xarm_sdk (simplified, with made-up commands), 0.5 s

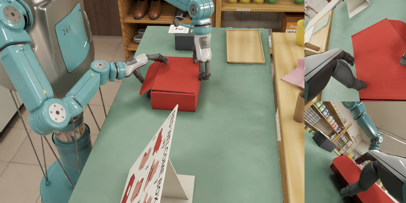R 407 46 920, 53 40 -74, 60 45 67, 96, tips 18 -10 122, 21 104 125, 4 106 125. L 570 70 938, -17 25 -95, -45 84 30, 68, tips 15 -6 125, 20 -89 126, 4 -90 125. Base. Camera 752 -1055 1690, -25 75 -62, 96 26 -7
right.set_servo_cartesian([407.4, 45.9, 920.4, 138.1, -0.2, 127.0])
right.set_gripper_position(850)
right.move_thumb(18.3, -10.0, 121.8)
right.move_index(21.3, 104.5, 124.7)
right.move_middle(4.4, 106.5, 125.3)
left.set_servo_cartesian([570.4, 70.3, 937.5, 162.5, -2.0, -151.2])
left.set_gripper_position(604)
left.move_thumb(15.1, -6.1, 124.9)
left.move_index(20.2, -89.0, 125.8)
left.move_middle(4.0, -89.7, 125.3)
base.move(0.0, 0.0, 0.0)

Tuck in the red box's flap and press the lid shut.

right.set_servo_cartesian([426.3, 46.3, 948.4, 138.8, 0.0, 128.4])
right.set_gripper_position(771)
right.move_thumb(17.2, -7.4, 122.7)
right.move_index(21.3, 106.2, 124.8)
right.move_middle(4.4, 106.3, 125.2)
left.set_servo_cartesian([571.6, 74.6, 941.5, 155.4, -2.0, -148.9])
left.set_gripper_position(649)
left.move_thumb(15.0, -2.5, 124.9)
left.move_index(21.2, -91.1, 125.7)
left.move_middle(4.1, -90.7, 125.3)
